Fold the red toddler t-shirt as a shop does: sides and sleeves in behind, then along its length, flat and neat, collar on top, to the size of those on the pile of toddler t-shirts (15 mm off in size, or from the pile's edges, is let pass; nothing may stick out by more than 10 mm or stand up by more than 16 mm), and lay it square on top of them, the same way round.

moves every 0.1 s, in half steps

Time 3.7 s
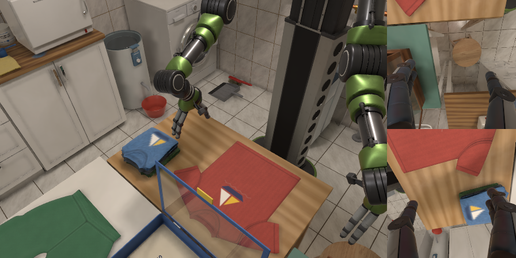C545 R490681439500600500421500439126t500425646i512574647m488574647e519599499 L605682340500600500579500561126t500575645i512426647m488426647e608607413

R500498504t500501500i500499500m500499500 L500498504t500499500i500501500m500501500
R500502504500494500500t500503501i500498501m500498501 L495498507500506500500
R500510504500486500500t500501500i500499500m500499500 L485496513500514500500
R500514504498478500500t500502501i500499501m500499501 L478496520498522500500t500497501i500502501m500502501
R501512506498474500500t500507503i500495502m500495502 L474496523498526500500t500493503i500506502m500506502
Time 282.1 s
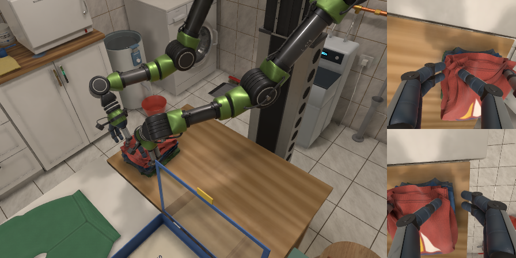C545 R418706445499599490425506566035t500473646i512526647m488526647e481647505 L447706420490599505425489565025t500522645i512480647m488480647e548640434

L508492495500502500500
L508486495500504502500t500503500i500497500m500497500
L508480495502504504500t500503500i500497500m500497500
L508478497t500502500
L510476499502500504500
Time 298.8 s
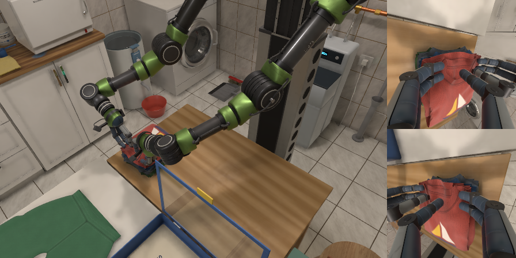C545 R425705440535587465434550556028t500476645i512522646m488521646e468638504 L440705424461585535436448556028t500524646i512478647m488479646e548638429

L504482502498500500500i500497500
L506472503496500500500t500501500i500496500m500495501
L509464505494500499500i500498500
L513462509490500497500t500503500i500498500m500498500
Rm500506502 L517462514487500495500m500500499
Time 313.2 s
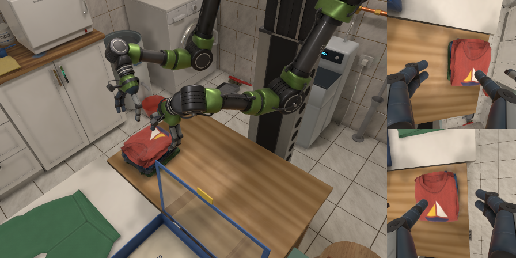C545 R429679457486594468426512566092t500445646i512554647m488554647e499656518 L466679422469595499431478569090t500554646i512447647m488447647e572654441

R528480525495504511500t500493500i500507500m500507500 L543480510490498505500t500507500i500492500m500492500
R530480525495504511500t500496500i500504500m500504500 L545480512490498505500t500504500i500495500m500495500
R533482527495504509500t500494500i500507500m500507500 L547482514490500505500t500507500i500493500m500493500
R533482529495504509500i500504500m500504500 L549482513490500505500
R535484531495504509500t500494500i500506500m500506500 L550484515490500505500t500506500i500494500m500494500
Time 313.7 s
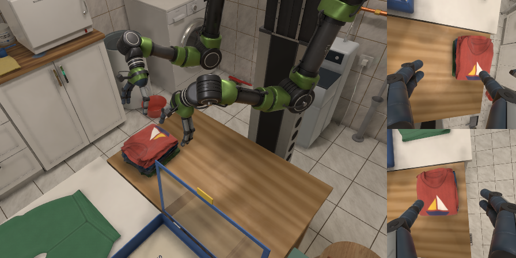C545 R436675463478591465428509568107t500437646i512561647m488561647e509658523 L476675425465593492431480569107t500563646i512439647m488439647e582657445

R537484533495504509500 L552484517490500505500t500504500i500495500
R537486533495502509500t500495500i500506500m500506500 L552486519490500505500t500505500i500494500m500494500
R537486533495502509500t500496500 L554488517490498505500t500505500
R537488533495502509500t500495500i500505500m500505500 L552490517492498505500t500505500i500496500m500495500
R537490531495504509500t500496500i500504500m500504500 L550490517492500505500t500504500i500496500m500496500
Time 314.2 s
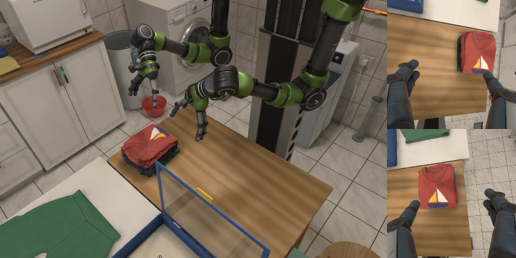C545 R443672470471588461429507570123t500429646i512570647m488570647e520660528 L487672429462591485431482570123t500571646i512431647m488430647e594659450

R535492531495504507500t500497500i500503500m500503500 L548490518492500505500t500503500i500496500m500497500
R535492531497504506500t500496500i500503500m500503500 L548492518492500505500t500504500i500496500m500496500
R533494529497502506500 L546494518492498505500
R530494525496502504500 L542494516492498503500
R522496518 L529496509494500503500
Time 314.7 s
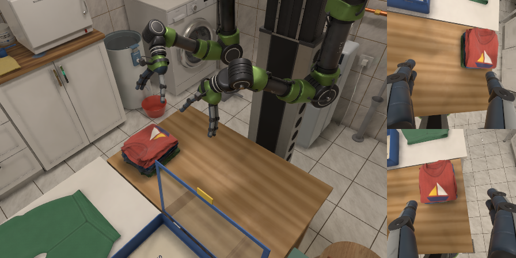C545 R450670476466585459430506571126t500424645i512574646m488574647e532659531 L496670432459589480431484571126t500576646i512426647m488425647e605660454

hold
hold
hold
hold
L502498502
R502500502500500502500 L502498504
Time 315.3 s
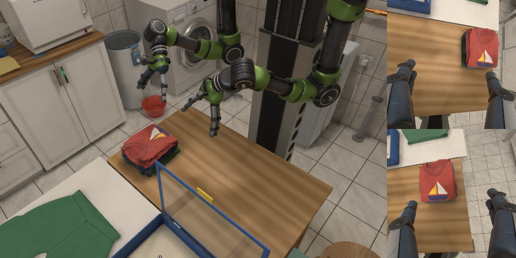C545 R451670476466585459430506571126t500424645i512574647m488574647e534659532 L497670432458588479432485571126t500576646i512426647m488425647e607660454

hold
R502500502
L502500502
hold
hold
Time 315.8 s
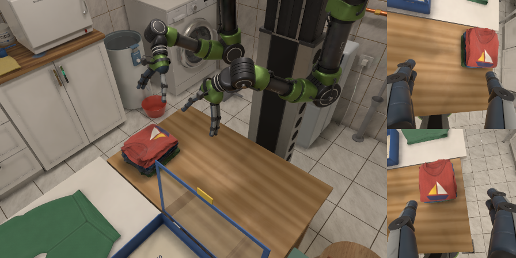C545 R451670477466585459430506571126t500424645i512574647m488574647e534659532 L497670432458588479432485571126t500576646i512426647m488425647e607660454

hold
hold
hold
hold
